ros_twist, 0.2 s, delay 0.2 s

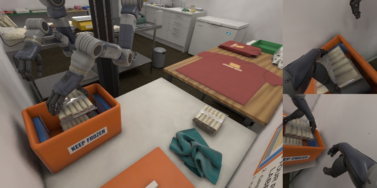R 438 -204 252, 30 0 -96, 96 -1 30, 46, tips 15 17 124, 24 77 125, 6 77 125, -10 40 66, -22 39 59. L 560 -17 213, -1 1 -100, -64 77 1, 96, tips 15 22 118, 21 -115 120, 4 -114 122, -12 -116 116, -28 -104 103. Base. Camera 977 235 597, -78 5 -62, 2 100 5

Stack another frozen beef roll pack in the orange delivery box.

right_twist: {linear: {x: 0.000, y: 0.000, z: 0.000}, angular: {x: 0.00, y: 0.00, z: 0.00}}
right_gripper: {position: 0.046}
right_thumb: {thumb_x: 0.000, thumb_y: 0.000, thumb_z: 0.000}
right_index: {index_x: 0.000, index_y: 0.000, index_z: 0.000}
right_middle: {middle_x: 0.000, middle_y: 0.000, middle_z: 0.000}
right_ring: {ring_x: 0.000, ring_y: 0.000, ring_z: 0.000}
right_little: {little_x: 0.000, little_y: 0.000, little_z: 0.000}
left_twist: {linear: {x: 0.003, y: -0.001, z: -0.006}, angular: {x: 0.00, y: 0.00, z: 0.00}}
left_gripper: {position: 0.096}
left_thumb: {thumb_x: 0.000, thumb_y: 0.000, thumb_z: 0.000}
left_index: {index_x: 0.000, index_y: 0.000, index_z: 0.000}
left_middle: {middle_x: 0.000, middle_y: 0.000, middle_z: 0.000}
left_ring: {ring_x: 0.000, ring_y: 0.000, ring_z: 0.000}
left_little: {little_x: 0.000, little_y: 0.005, little_z: 0.005}
cmd_vel: {linear: {x: 0.000, y: 0.000}, angular: {z: 0.00}}
